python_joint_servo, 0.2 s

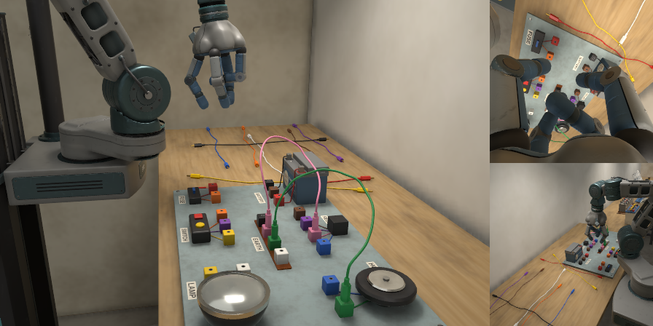R joints 44 -68 -37 133 34 76 10, 368 -114 1084, 14 -9 -99, 93 -32 16, 10, tips 0 -52 157, 22 0 157, 0 -23 109, -22 0 158. Torso joints 594. Base. Camera 250 -1026 1247, 16 93 -32, 99 -17 1
arm.servo_j([0.764, -1.193, -0.639, 2.323, 0.597, 1.326, 0.177])
arm.gripper.move(0.010)
arm.move_thumb(0.000, -0.052, 0.157)
arm.move_index(0.022, 0.000, 0.157)
arm.move_middle(0.000, -0.023, 0.109)
arm.move_ring(-0.022, 0.000, 0.158)
torso.move(0.594)
base.move(0.000, 0.000, 0.000)

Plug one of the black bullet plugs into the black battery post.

arm.servo_j([0.586, -1.339, -0.657, 2.332, 0.742, 1.368, 0.303])
arm.gripper.move(0.009)
arm.move_thumb(0.000, -0.051, 0.158)
arm.move_middle(0.000, -0.023, 0.110)
arm.move_ring(-0.023, 0.000, 0.157)
